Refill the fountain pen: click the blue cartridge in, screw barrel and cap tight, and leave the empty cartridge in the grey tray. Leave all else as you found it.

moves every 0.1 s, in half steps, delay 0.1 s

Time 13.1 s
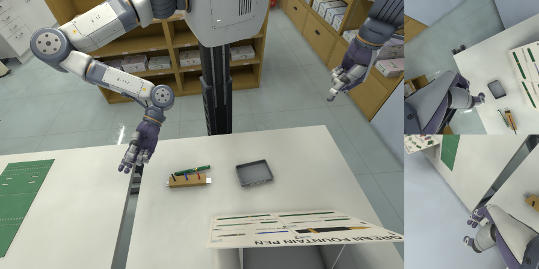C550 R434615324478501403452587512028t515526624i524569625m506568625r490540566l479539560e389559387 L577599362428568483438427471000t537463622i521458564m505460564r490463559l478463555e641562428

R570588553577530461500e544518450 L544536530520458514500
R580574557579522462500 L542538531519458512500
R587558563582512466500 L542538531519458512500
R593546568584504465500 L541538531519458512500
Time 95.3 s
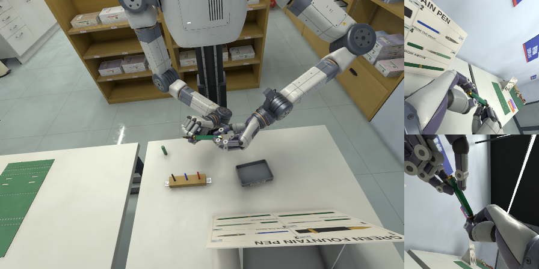C550 R468637358433523430482403485000t535563605i521543564m506540564r490538559l478537555e442631447 L497627353402517513508470595006t515464624i523443625m505443625r490459557l478459552e612593415

L501500496604476473500
R500500498500502502500i499499500 L501500496608478472500e468476426
L499500496612478471500
L499500496614478470500
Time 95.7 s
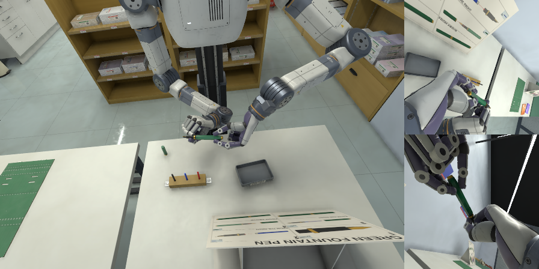C550 R469637358432523430483403484000t535563605i521542563m506540564r490538559l478537555e443631447 L497627353404525513485415550006t515464624i523443625m505443625r490458556l478459551e607593408

L500502498615478472500
R500500502500502500500 L500500498615478472500
Ri499500499 L500500498615478472500
L499500496615478472500e417490440
